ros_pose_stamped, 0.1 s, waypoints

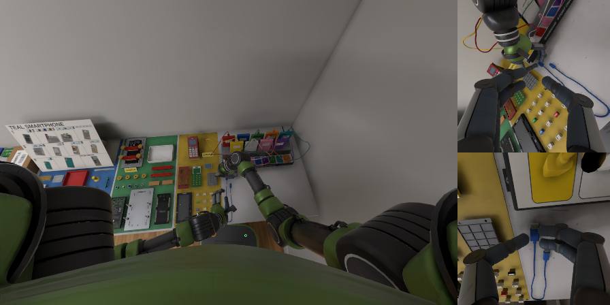R 436 34 12, 0 0 -100, 14 -99 0, 13, tips 0 -15 129, 12 15 130, -12 15 131. L 287 38 160, 83 -8 -56, -50 -55 -67, 25, tips 0 22 145, 12 -21 147, -12 -20 147. Base. Head 3 62. Camera 97 4 953, 47 2 -88, 5 -100 0
right_pose: {position: {x: 0.4356, y: 0.0338, z: 0.0121}, orientation: {x: 0.998, y: 0.070, z: 0.001, w: 0.001}}
right_gripper: {position: 0.0129}
right_thumb: {thumb_x: 0.0000, thumb_y: -0.0151, thumb_z: 0.1289}
right_index: {index_x: 0.0115, index_y: 0.0149, index_z: 0.1302}
right_middle: {middle_x: -0.0115, middle_y: 0.0148, middle_z: 0.1306}
left_pose: {position: {x: 0.2865, y: 0.0380, z: 0.1602}, orientation: {x: -0.768, y: 0.435, z: -0.431, w: 0.189}}
left_gripper: {position: 0.0255}
left_thumb: {thumb_x: 0.0000, thumb_y: 0.0221, thumb_z: 0.1453}
left_index: {index_x: 0.0115, index_y: -0.0206, index_z: 0.1467}
left_middle: {middle_x: -0.0115, middle_y: -0.0203, middle_z: 0.1466}
base: {forward: 0.0000, left: 0.0000, turn_left: 0.000}
head: {pan: 0.049, tilt: 1.080}

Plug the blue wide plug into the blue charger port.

right_pose: {position: {x: 0.4428, y: 0.0340, z: 0.0044}, orientation: {x: 0.998, y: 0.071, z: 0.001, w: 0.002}}
right_gripper: {position: 0.0122}
right_thumb: {thumb_x: 0.0000, thumb_y: -0.0161, thumb_z: 0.1281}
right_index: {index_x: 0.0115, index_y: 0.0148, index_z: 0.1303}
right_middle: {middle_x: -0.0115, middle_y: 0.0147, middle_z: 0.1308}
left_pose: {position: {x: 0.2864, y: 0.0390, z: 0.1596}, orientation: {x: -0.768, y: 0.434, z: -0.432, w: 0.188}}
left_gripper: {position: 0.0260}
left_thumb: {thumb_x: 0.0000, thumb_y: 0.0224, thumb_z: 0.1457}
left_index: {index_x: 0.0115, index_y: -0.0209, index_z: 0.1468}
left_middle: {middle_x: -0.0115, middle_y: -0.0207, middle_z: 0.1467}
base: {forward: 0.0000, left: -0.0001, turn_left: 0.000}
head: {pan: 0.048, tilt: 1.079}
